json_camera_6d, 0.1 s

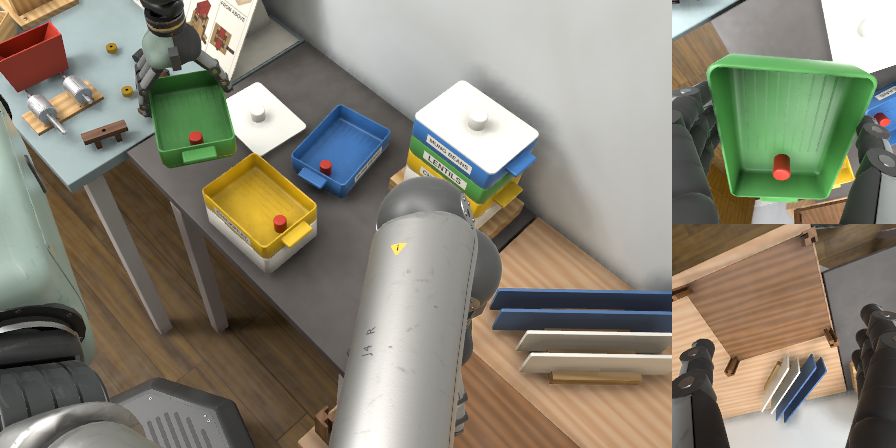R 99 166 760, -2 55 84, -47 -75 47, 126, tips 0 -75 145, 23 74 147, 0 74 147, -23 74 147. L -265 -228 1130, -2 55 84, 96 -22 17, 124, tips 0 76 144, 23 -65 146, 0 -65 147, -23 -65 146. Base. Camera 1028, 2 -55 -84
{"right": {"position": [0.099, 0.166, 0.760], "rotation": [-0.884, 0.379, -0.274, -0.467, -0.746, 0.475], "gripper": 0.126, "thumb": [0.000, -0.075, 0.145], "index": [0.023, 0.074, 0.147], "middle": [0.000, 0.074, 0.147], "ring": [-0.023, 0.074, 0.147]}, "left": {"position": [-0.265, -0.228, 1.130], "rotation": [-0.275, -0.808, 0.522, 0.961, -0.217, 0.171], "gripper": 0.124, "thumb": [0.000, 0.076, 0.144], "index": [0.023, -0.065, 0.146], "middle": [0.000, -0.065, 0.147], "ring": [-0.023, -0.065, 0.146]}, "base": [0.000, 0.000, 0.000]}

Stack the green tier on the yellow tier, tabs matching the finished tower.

{"right": {"position": [0.099, 0.166, 0.760], "rotation": [-0.884, 0.379, -0.274, -0.467, -0.746, 0.474], "gripper": 0.126, "thumb": [0.000, -0.075, 0.145], "index": [0.023, 0.074, 0.147], "middle": [0.000, 0.074, 0.147], "ring": [-0.023, 0.074, 0.147]}, "left": {"position": [-0.256, -0.223, 1.118], "rotation": [-0.121, -0.827, 0.549, 0.992, -0.089, 0.084], "gripper": 0.109, "thumb": [0.000, 0.057, 0.150], "index": [0.023, -0.055, 0.148], "middle": [0.000, -0.056, 0.148], "ring": [-0.023, -0.055, 0.148]}, "base": [0.000, 0.000, -0.001]}
